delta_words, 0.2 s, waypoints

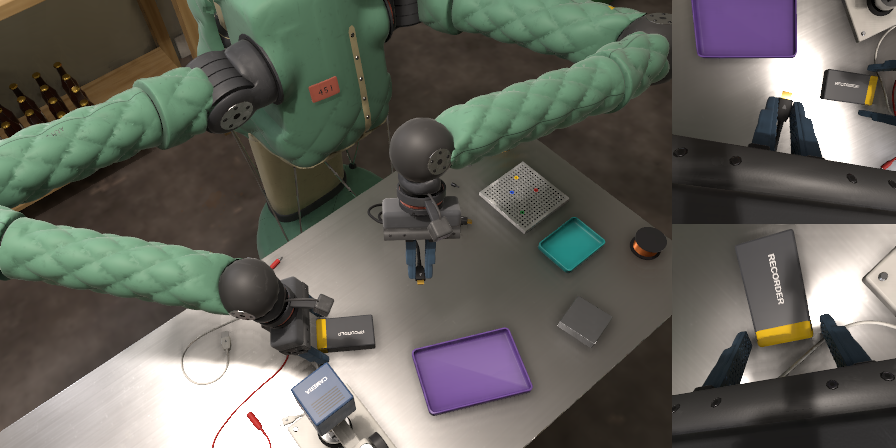R -106 913 374, 40 92 2, 6 0 -100, 76. L 65 792 428, 0 92 -38, -100 0 2, 15. Camera 931, -7 83 55, 100 9 0

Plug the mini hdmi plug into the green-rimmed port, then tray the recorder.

R right 0 close 38 L right 0 close 15
